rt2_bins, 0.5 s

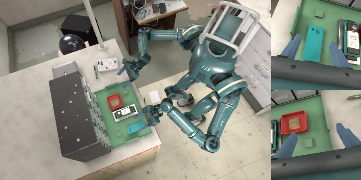R 586 -110 103, 75 0 -66, 1 -100 0, 90. L 585 183 64, 76 0 -65, 0 -100 0, 66. Base. Camera 640 474 1067, -10 -45 -89, -93 35 -7

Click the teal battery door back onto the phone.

0 128 128 128 128 128 128 46 142 128 107 128 128 128 121 128 128 128
